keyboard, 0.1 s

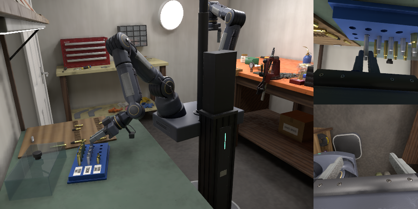R 378 139 1769, 0 100 0, 88 0 48, 110. L -293 469 975, -86 50 -11, 13 0 -99, 10. Base. Camera 547, -1 31 95, 100 4 0

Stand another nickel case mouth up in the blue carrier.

L> f2 x10
